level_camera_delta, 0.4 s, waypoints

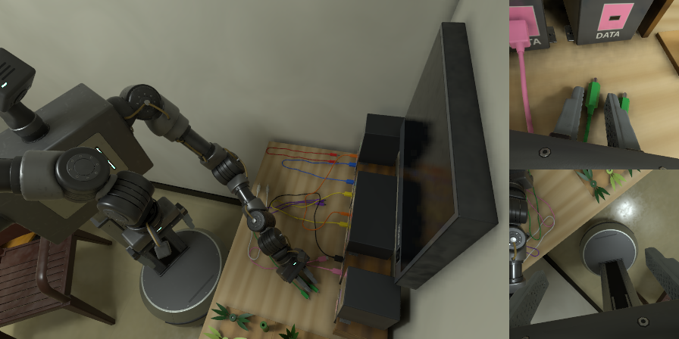R -279 617 259, 0 100 0, -66 0 -75, 110. L 52 1062 269, 57 64 -51, -67 0 -74, 25. Base. Camera 1084, -11 80 59, 99 13 0

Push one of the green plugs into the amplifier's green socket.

R500500500500501500500 L507506494 B500500500
